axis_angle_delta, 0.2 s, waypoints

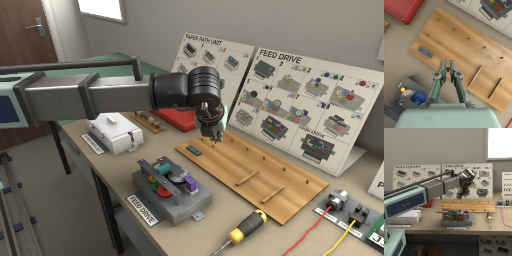R 652 -381 114, 46 31 -83, 55 -83 -1, 8. Base. Camera 203 -847 512, 54 68 -50, 77 -63 -4

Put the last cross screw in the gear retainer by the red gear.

position: -3.9 -1.4 0.2; rotation: 0.58 -0.81 0.02 11.3; gripper: 0.0
base: 0.0 0.0 0.0
